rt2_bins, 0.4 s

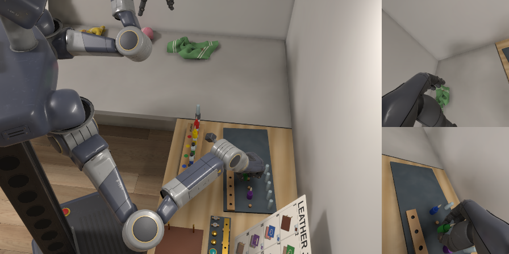R 553 -319 60, 0 0 -100, 98 21 0, 4, tips 15 34 124, 16 62 125, 7 44 64, -10 41 57, -22 41 52. L 478 262 382, 0 0 -100, -100 0 0, 96, tips 15 12 123, 21 -106 124, 4 -106 125, -13 -107 122, -28 -104 102. Base. Camera 97 -908 1041, 28 63 -72, 91 -40 0

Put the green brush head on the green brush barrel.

0 93 183 164 128 127 122 255 128 128 128 128 127 128 128 129 128 128 128 128 128 128 128 128 128 128 128 128 128 0 128 128 128 128 128 128 128 128 128 128 128 128 128 128 128 128 128 128
